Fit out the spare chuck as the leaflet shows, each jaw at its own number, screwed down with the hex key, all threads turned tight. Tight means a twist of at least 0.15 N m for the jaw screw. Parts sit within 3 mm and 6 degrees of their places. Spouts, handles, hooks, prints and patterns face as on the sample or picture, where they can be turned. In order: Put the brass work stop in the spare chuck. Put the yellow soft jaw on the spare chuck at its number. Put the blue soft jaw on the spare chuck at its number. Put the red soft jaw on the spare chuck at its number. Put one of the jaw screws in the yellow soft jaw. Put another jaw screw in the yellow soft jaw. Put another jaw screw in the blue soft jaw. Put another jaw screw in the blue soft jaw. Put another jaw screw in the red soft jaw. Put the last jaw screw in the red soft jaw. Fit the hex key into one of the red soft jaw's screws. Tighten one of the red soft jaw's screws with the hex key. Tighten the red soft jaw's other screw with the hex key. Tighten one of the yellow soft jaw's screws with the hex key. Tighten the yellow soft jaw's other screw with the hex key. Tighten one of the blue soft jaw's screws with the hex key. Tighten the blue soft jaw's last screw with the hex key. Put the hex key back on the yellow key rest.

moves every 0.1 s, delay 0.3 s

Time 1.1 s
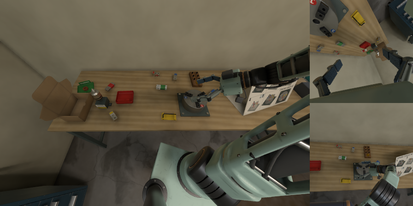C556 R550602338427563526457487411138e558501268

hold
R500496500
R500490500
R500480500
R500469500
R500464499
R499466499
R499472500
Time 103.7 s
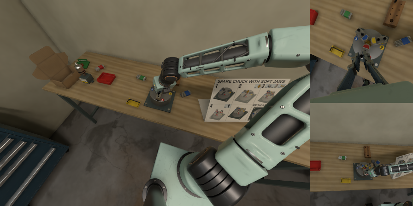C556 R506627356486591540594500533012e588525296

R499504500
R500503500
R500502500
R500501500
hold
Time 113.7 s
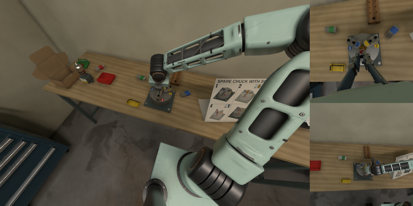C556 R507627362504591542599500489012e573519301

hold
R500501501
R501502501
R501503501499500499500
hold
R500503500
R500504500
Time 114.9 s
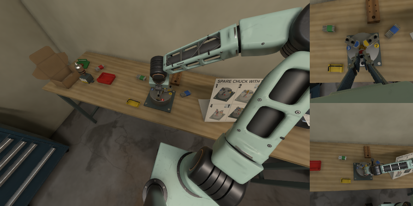C556 R508629363505591541599499489012e573520302

hold
hold
R500503500
R500507500
R500510500e501506507
R500511500
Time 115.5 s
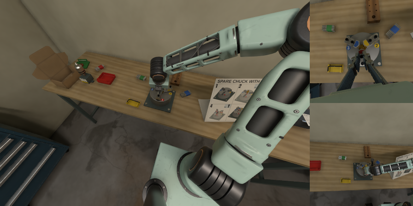C556 R508630363505591541599499489012e573521303

R500508500
R500504500500500500511
hold
hold
hold
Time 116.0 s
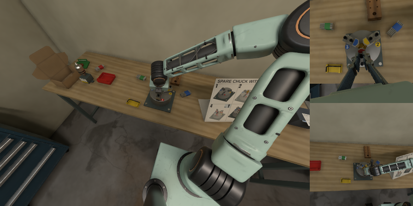C556 R507635363504591541599500490012e573523306

hold
hold
R501497501
R501493501
R500486500499499499500
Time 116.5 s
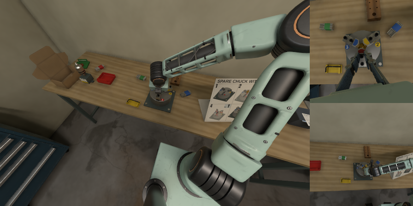C556 R508635363505591541599499489022e572523306

R500481500498497497503
R500479501496495494500
R501480501494493492500e498500502
R501483503493491490500e496504508
R501488505492490489500
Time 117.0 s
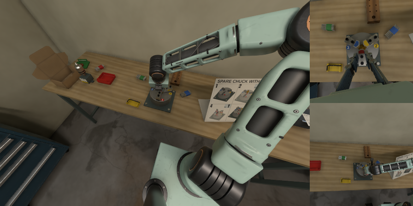C556 R508629363506591540600497491026e572521303

R501494508490489489500
R502499509490490490500
R503505510490489490500
R502509509490489490500
R502511509491490491500
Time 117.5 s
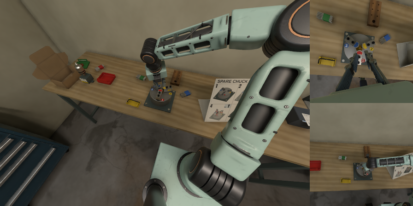C556 R508621366518594527597478512026e570523308

R502510507493492492500
R501507504495494494500
R500504503497496497500
R501502502498498499500
hold
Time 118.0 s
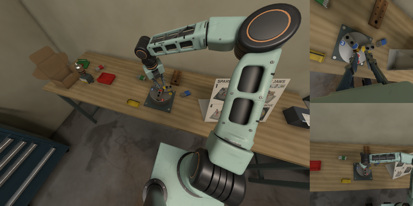C556 R509626370530594516588466534026e563531318

hold
hold
B499501500
B498505500
B496510500
B493515500
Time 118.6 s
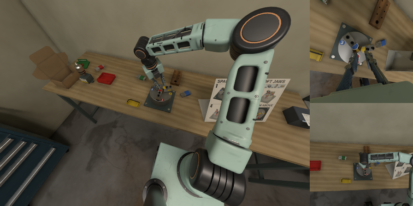C556 R510627370531594514586466537026e561533320

B491519500
B489524500
B487528500
B485531501
B484533501
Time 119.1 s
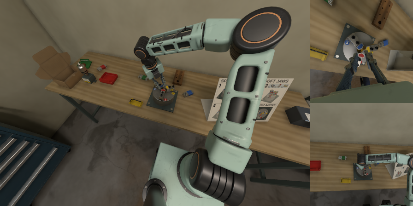C556 R510627371531594515587466537026e561533320

B483535500
R500500500 B483537500
B483537500
B483537500
B483535500
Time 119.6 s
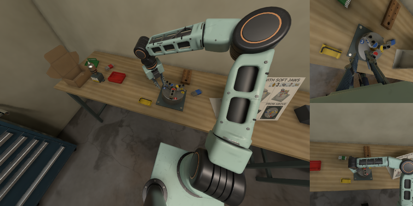C556 R510627370531594515587466537026e561533320

B484534501
B485532501
B486529500
B488526500
B490521500
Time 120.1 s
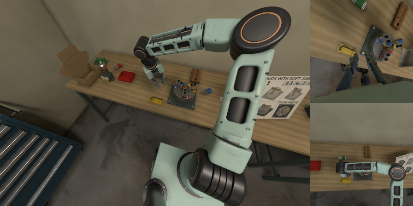C556 R510627370531594515587466537026e561533320

B492517500
B494512500
B497507500
hold
hold
